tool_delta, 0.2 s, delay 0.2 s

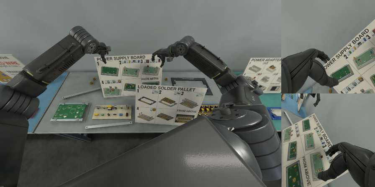R 111 394 515, -12 99 12, -68 -17 71, 59, tips 13 4 105, 20 75 105, 5 75 105, -9 34 55, -18 33 50. L -203 334 485, 0 99 17, 6 17 -98, 58, tips 13 -4 104, 20 -75 106, 5 -75 105, -8 -34 56, -18 -33 50. Base. Camera 1498, 0 83 56, 100 0 0

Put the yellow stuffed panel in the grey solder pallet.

R498497499500500500499t500500500i500500500m500500500r500500500l500500500 L504501499500500500501t500500500i500500500m500500500r500500500l500500500 B463441426
